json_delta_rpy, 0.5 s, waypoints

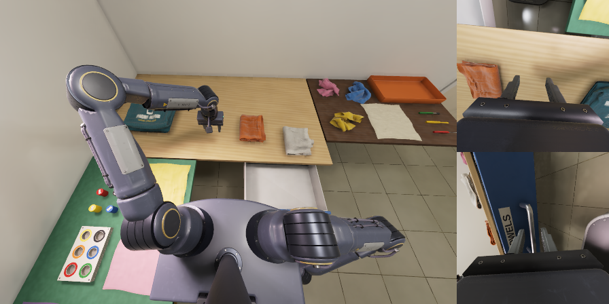R 138 -278 678, 86 0 -50, -50 0 -86, 34. L 512 104 933, 14 0 -99, -1 100 0, 54. Base. Head 3 60. Camera 38 2 1545, 49 3 -87, 5 -100 0

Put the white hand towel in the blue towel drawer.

{"right": {"position": {"x": -43.7, "y": -3.3, "z": 26.0}}, "left": {"position": {"x": -0.2, "y": -0.3, "z": 0.0}}, "base": {"forward": 0.2, "left": -0.1, "turn_left": 0.0}, "head": {"pan": 0.2, "tilt": 0.0}}
